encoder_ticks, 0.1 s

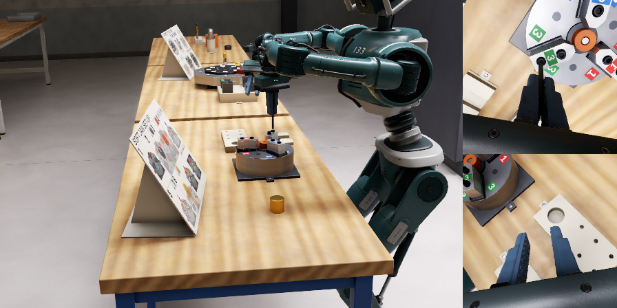R joints 103 91 -101 119 -66 60 -37, 402 -302 199, 31 55 -77, 86 -50 -1, 26. L joints 100 0 -92 93 100 -88 -154, 364 -90 182, 0 0 -100, 91 41 0, 6. Torso joints 373. Base. Camera 671 1836 692, -8 -94 -32, -100 9 -2
3223,3088,903,3405,1298,2730,1623,26,3182,2050,1000,3102,3182,1051,301,6,373,0,0,2048

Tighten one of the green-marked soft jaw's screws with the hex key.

3223,3088,903,3405,1298,2730,1623,26,3199,2050,989,3101,3199,1063,439,0,373,0,0,2048
